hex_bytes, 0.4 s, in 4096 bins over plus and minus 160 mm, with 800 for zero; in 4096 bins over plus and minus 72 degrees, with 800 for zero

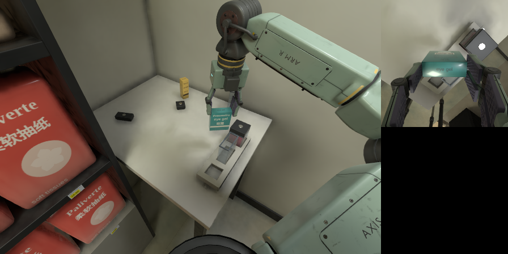R 96 334 420, -1 100 7, 100 0 9, 65. Base. Head 18 45. Camera 531, 0 70 71, 100 0 0

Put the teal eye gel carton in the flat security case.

6D38AB7948348055367FB800800800800800
